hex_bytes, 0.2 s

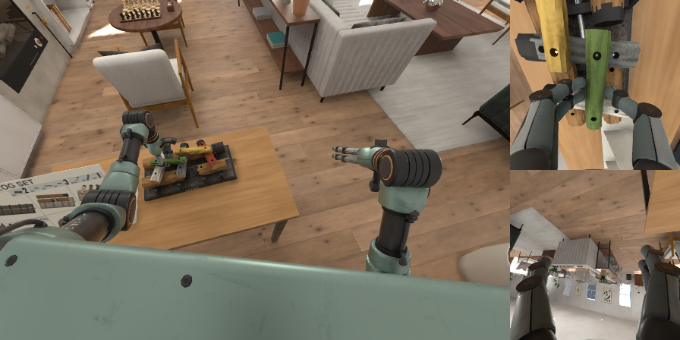R 318 469 333, 18 72 66, -98 15 10, 126, tips 0 -75 146, 12 74 147, -12 74 147. L -388 697 460, 1 100 0, 11 0 -99, 26, tips 0 22 145, 12 -21 147, -12 -21 147. Base. Camera 847, -1 86 50, 100 1 0

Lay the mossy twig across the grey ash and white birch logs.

8008008008008008000008008008008008008008008008007F68296AD800800800B1880086380280079E80280079E803800800800
